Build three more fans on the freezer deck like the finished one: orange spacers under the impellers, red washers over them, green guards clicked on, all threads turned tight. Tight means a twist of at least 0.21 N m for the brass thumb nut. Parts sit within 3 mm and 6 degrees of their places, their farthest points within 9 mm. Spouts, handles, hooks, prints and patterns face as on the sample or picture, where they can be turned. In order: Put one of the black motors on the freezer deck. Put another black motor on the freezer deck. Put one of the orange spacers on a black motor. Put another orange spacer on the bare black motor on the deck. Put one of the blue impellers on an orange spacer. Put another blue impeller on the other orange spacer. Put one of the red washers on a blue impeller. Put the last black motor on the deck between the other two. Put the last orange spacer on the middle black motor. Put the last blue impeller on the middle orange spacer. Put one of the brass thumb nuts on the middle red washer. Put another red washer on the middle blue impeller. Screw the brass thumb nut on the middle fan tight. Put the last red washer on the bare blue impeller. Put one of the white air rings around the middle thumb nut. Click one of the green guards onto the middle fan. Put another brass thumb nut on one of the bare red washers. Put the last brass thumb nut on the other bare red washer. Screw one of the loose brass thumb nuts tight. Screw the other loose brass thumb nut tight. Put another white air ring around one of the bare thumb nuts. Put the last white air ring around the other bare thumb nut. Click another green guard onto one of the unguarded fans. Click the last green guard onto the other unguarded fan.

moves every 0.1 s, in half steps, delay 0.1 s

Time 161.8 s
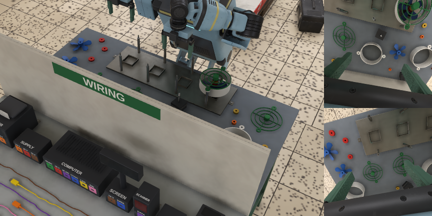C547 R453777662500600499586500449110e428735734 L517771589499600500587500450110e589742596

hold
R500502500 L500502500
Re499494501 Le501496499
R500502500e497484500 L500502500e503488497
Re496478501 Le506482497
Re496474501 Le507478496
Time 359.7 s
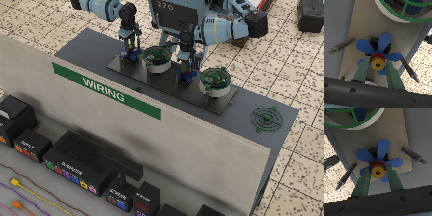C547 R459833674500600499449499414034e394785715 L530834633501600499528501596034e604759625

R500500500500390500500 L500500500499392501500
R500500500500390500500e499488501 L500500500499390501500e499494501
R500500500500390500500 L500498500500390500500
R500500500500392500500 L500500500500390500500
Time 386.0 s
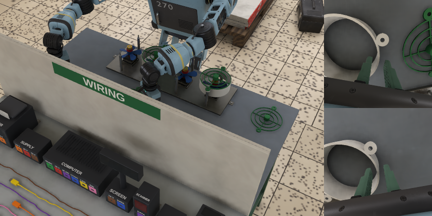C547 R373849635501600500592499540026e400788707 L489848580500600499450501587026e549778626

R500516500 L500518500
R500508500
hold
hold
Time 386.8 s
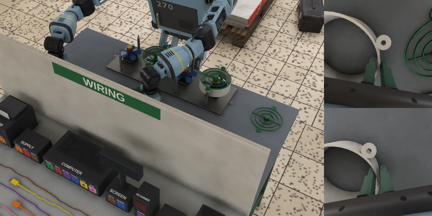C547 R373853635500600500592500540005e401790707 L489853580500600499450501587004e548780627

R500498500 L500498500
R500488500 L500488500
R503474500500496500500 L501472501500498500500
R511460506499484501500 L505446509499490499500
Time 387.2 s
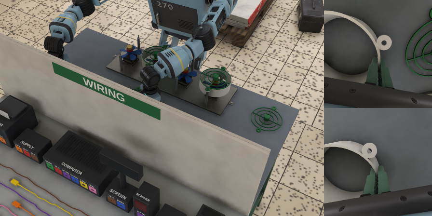C547 R373852635501600500592499540004e400790707 L489852580500600499450501587004e548780627

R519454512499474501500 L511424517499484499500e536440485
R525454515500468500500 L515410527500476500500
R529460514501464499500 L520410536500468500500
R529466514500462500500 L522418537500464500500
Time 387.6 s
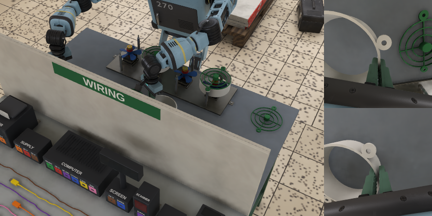C547 R377843637500600499583500555009e396787712 L491837584501600499440501580004e555769624

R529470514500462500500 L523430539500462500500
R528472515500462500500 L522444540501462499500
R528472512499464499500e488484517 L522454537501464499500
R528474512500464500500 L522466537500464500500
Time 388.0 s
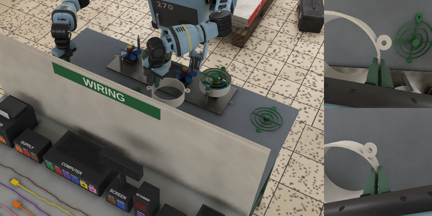C547 R383836640500600499564501577004e393785717 L496821593500600499420501560004e566757623

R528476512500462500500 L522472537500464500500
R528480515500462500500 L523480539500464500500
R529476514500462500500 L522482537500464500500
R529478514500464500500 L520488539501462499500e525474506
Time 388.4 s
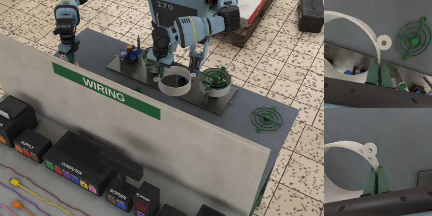C547 R389830643500600499540501592003e391782720 L500815601500600499407500536004e573751623

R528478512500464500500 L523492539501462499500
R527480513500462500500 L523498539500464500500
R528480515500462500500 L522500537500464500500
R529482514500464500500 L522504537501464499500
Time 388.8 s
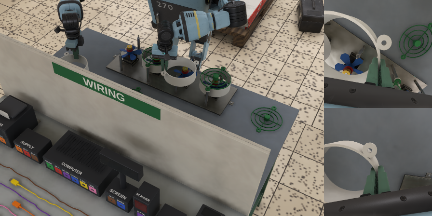C547 R396826646500600499512501599003e389780722 L505814609500600499400500509004e580747624

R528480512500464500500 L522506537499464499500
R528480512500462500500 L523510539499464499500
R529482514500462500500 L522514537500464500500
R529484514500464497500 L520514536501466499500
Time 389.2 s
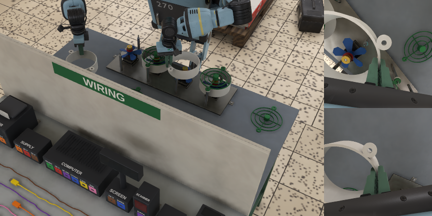C547 R402822649499600499483501599003e389779724 L510815618500600499402500481004e585744625

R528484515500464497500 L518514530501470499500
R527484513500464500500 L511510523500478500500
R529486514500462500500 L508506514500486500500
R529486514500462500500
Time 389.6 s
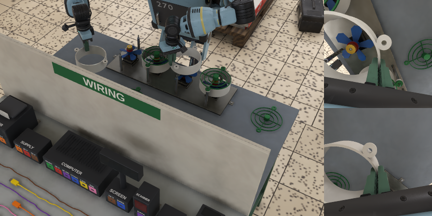C547 R408818652500600499457501590003e388778725 L513818624500600499408500460004e587744626

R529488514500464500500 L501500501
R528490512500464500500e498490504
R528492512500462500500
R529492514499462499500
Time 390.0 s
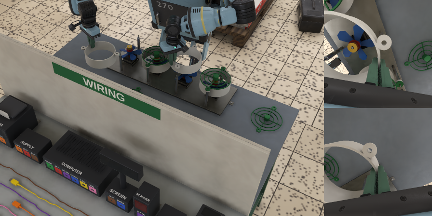C547 R415816655500600499433500574003e388777725 L514819625500600499409500458004e588744626

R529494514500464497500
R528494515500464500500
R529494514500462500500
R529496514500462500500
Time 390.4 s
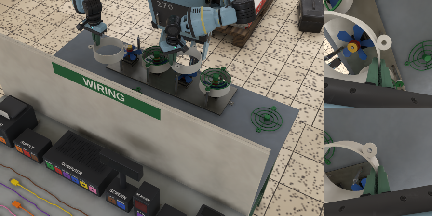C547 R421814658500600499415500552003e388776726 L514819625500600499409500458004e588744626

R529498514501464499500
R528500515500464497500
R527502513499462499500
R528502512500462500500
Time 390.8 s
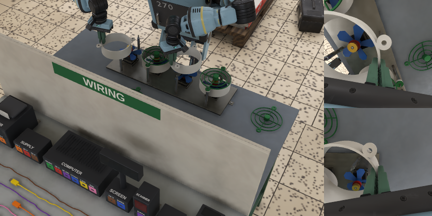C547 R427814661500600499403500526003e388777725 L514819625500600499409500458004e588744626

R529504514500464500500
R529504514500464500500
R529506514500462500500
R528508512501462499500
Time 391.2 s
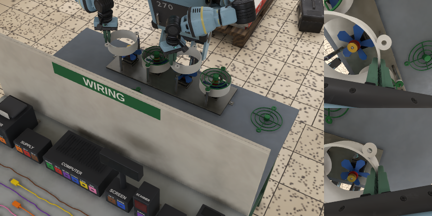C547 R433815663500600499400500497003e389777724 L514819625500600499409500458004e588744626

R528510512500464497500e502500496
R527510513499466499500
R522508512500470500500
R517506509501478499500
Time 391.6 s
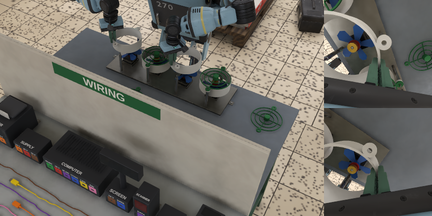C547 R439817666500600499405500470003e389778723 L514819625500600499409500458004e588744626

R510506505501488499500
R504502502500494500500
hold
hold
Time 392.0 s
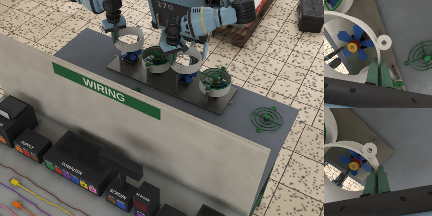C547 R442818667500600499409500459003e390779722 L514819625500600499409500458004e588744626

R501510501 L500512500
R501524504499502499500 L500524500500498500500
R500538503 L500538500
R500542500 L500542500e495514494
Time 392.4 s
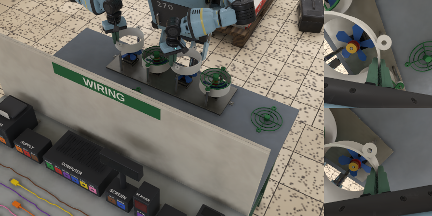C547 R442821668500600499409500459003e389780723 L514821625500600499410500457004e588745625

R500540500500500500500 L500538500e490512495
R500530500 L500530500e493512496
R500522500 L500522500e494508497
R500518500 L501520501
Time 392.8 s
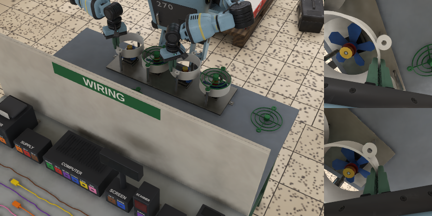C547 R442829667500600498409499460003e389784724 L514829625500600499410499457004e586748624

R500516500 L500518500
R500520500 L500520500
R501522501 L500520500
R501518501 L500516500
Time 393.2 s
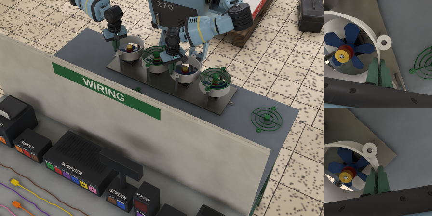C547 R442833667500600498408499460003e390786724 L514834625500600499410500457004e585750623

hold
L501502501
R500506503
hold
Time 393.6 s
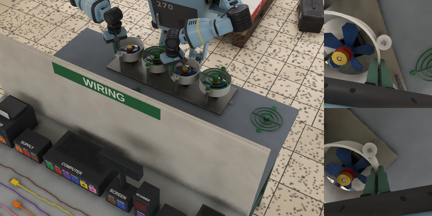C547 R442835667501600498409500460004e390787725 L514836625500600499410500457004e584751623

R500504503
R500492503
R501472501
R501440501
R501422501
